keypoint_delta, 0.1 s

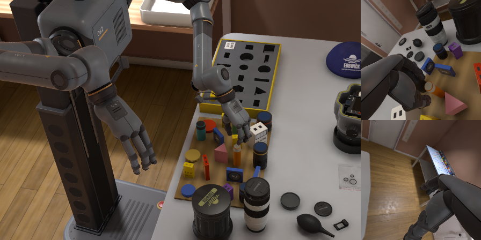R -175 918 883, -1 100 0, 64 1 -77, 96, tips 17 -13 122, 29 106 123, 6 107 125, -18 107 121. L 90 1378 1358, -1 100 0, -65 0 76, 37, tips 17 -20 124, 26 -73 125, 6 -73 125, -13 -40 66. Base. Camera 1517, -5 69 72, 100 7 0

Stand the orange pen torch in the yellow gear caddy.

R500500501 L503507487497500504502500496t500500500i500500500m500500500r500500499 B500500500
